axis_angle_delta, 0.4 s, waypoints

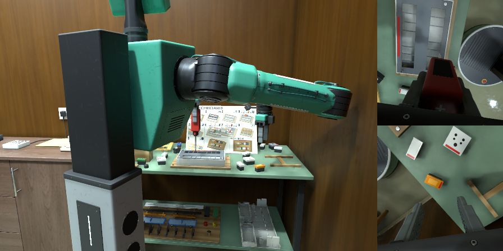R 587 -296 157, -1 0 -100, 99 -14 -1, 52. L 499 14 246, -1 0 -100, -96 -29 1, 42. Base. Camera -608 -531 459, 87 46 -20, 46 -89 -2

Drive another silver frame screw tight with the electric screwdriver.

right position: 0.2 0.0 0.0
left position: 3.8 -10.4 0.0; rotation: 0.00 -1.00 0.04 0.6; gripper: 2.5
